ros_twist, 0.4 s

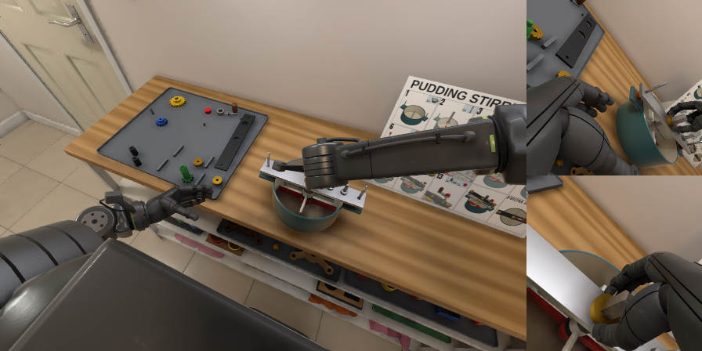R 469 56 120, 1 1 -100, 100 5 1, 30, tips 13 18 104, 20 60 105, 6 60 105, -8 36 47, -18 35 43. L 299 266 126, 29 -96 -3, -89 -29 36, 81, tips 13 10 103, 18 -89 104, 3 -90 105, -11 -90 102, -24 -88 86. Base. Camera 119 32 587, 54 24 -81, 41 -91 0

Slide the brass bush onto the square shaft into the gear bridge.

right_twist: {linear: {x: 0.000, y: 0.000, z: 0.000}, angular: {x: 0.00, y: 0.00, z: 0.00}}
right_gripper: {position: 0.034}
right_thumb: {thumb_x: -0.003, thumb_y: -0.040, thumb_z: 0.007}
right_index: {index_x: 0.003, index_y: 0.025, index_z: 0.004}
right_middle: {middle_x: 0.000, middle_y: 0.022, middle_z: 0.005}
right_ring: {ring_x: 0.000, ring_y: 0.000, ring_z: 0.000}
right_little: {little_x: 0.000, little_y: 0.000, little_z: 0.000}
left_twist: {linear: {x: 0.000, y: 0.000, z: 0.000}, angular: {x: 0.00, y: 0.00, z: 0.00}}
left_gripper: {position: 0.081}
left_thumb: {thumb_x: 0.000, thumb_y: 0.000, thumb_z: 0.000}
left_index: {index_x: 0.000, index_y: 0.000, index_z: 0.000}
left_middle: {middle_x: 0.000, middle_y: 0.000, middle_z: 0.000}
left_ring: {ring_x: 0.000, ring_y: 0.000, ring_z: 0.000}
left_little: {little_x: 0.000, little_y: 0.000, little_z: 0.000}
cmd_vel: {linear: {x: 0.000, y: 0.000}, angular: {z: 0.000}}
